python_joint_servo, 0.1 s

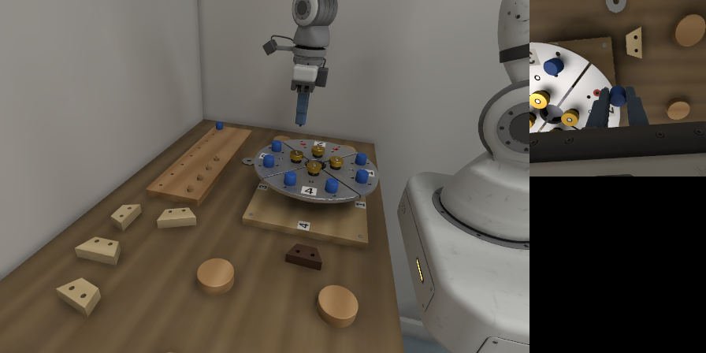R joints 33 16 126 0 38 -32, 398 -219 147, 0 0 -100, -1 -100 0, 20. Torso joints 554. Base. Camera 334 476 388, 17 -84 -51, -97 -23 6
arm.servo_j([0.575, 0.274, 2.205, 0.003, 0.660, -0.567])
arm.gripper.move(0.020)
torso.move(0.554)
base.move(0.000, 0.000, 0.000)

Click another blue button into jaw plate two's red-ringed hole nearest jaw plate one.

arm.servo_j([0.601, 0.171, 2.348, 0.001, 0.626, -0.592])
arm.gripper.move(0.000)
